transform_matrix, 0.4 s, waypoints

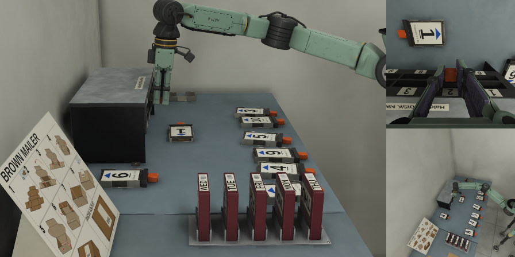R 883 139 147, 10 3 -99, -28 96 0, 23. Base. Camera 437 1551 549, 23 -92 -32, -97 -24 0
matrix: -0.956 -0.279 0.095 0.883 -0.277 0.960 0.030 0.139 -0.100 0.002 -0.995 0.147; gripper: 0.023
base: 0.000 0.000 0.000

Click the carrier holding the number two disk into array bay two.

matrix: -0.958 -0.272 0.096 0.881 -0.270 0.962 0.027 0.139 -0.100 0.000 -0.995 0.148; gripper: 0.039
